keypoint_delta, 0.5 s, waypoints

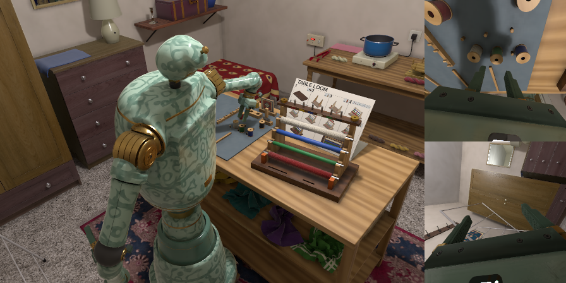R -532 981 859, -52 -40 75, 10 85 52, 110. L 101 889 1528, -32 94 -13, 39 0 -92, 42. Base. Camera 1767, -4 56 83, 100 7 0

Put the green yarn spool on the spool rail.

R500500500 L498559499
